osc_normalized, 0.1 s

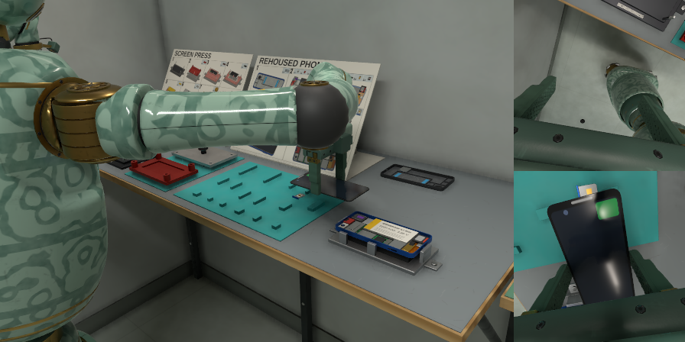R 510 -401 63, 1 1 -100, 99 -17 1, 77. L 354 374 212, 0 0 -100, 0 -100 0, 110. Base. Camera -289 -800 463, 74 55 -38, 57 -82 -7

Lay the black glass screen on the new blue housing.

[-0.053, -0.143, 0.000, 0.000, 0.000, 0.000, -0.35, 0.000, 0.000, 0.000, 0.000, 0.000, 0.000, -1.00, 0.000, 0.000, 0.000]
